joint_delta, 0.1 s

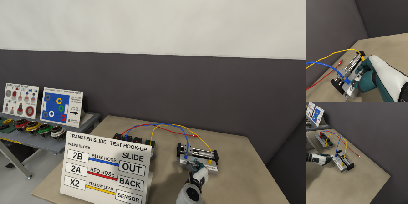R joints -34 15 126 -55 -75 157, 281 -422 88, 81 -36 -46, -42 -91 -2, 10, tips 15 29 125, 15 64 125, 6 43 74, -10 40 66, -22 39 60. Torso joints 386. Base. Head -31 28. Camera 74 -51 656, 74 -46 -48, -52 -85 1

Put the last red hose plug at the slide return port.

R503502514504488482502t500498500i500502500m500500500l500500500 B500500500
